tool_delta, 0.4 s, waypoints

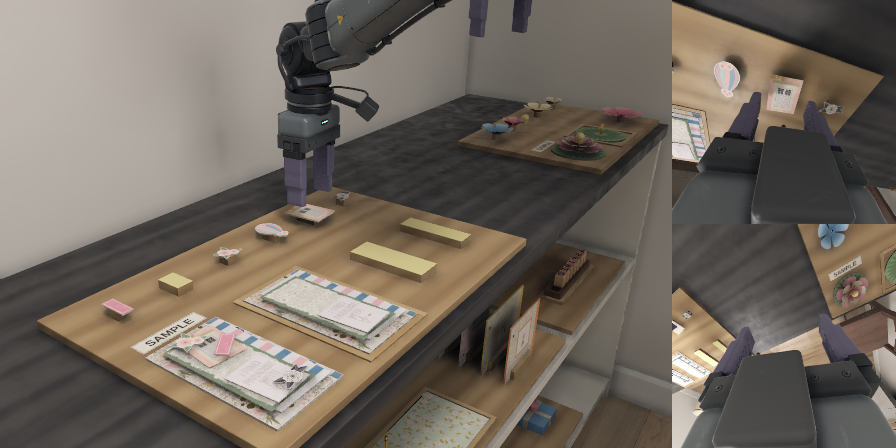R 288 158 1220, 0 100 0, 83 0 55, 94. L -36 359 941, 0 100 0, 51 0 86, 63. Base. Camera 1224, 0 40 91, 100 -1 0

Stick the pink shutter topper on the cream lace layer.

R500500500 L500500526500500500500 B501500500
